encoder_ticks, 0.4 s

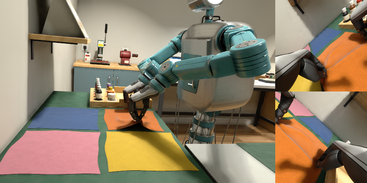R joints 58 6 -81 99 14 -95 86, 453 47 823, 0 4 -100, 100 -6 0, 0, tips 13 40 125, 17 48 125, 6 45 63. L joints 75 63 -95 124 30 -59 76, 462 239 842, -1 -4 -100, -100 6 0, 0, tips 15 -38 124, 20 -46 124, 4 -48 125. Torso joints 287. Base. Camera 669 1006 1131, -24 -94 -22, -97 23 9
2709,2119,1129,3170,2205,971,3021,0,13,40,125,17,48,125,6,45,63,2906,2766,964,3454,2393,1380,2916,0,15,-38,124,20,-46,124,4,-48,125,287,0,0,2048

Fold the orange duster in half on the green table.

2713,2118,1134,3176,2209,963,3018,1,15,43,124,17,51,126,6,44,70,2906,2766,964,3454,2393,1380,2916,0,17,-53,118,19,-34,118,5,-42,122,287,0,0,2048
